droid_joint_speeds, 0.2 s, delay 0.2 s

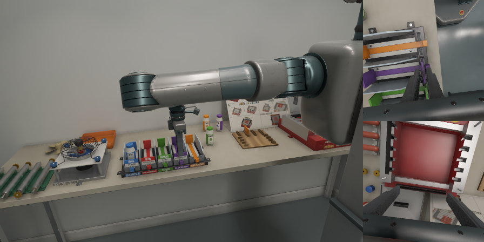R joints 96 49 -103 103 -88 81 -127, 604 -299 169, 0 0 -100, 0 100 0, 128. L joints 70 95 -91 124 -101 72 -59, 360 531 85, 0 0 -100, -100 0 0, 20. Torso joints 790. Base. Camera -518 654 601, 91 -14 -38, -18 -98 -6

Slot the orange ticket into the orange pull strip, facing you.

[0.00, -0.01, 0.00, -0.01, 0.00, 0.00, -0.01, 0.00, 0.00, -0.44, 0.11, 0.16, -0.08, 0.18, 1.17, 0.85, 0.000, 0.000, 0.000, 0.00]
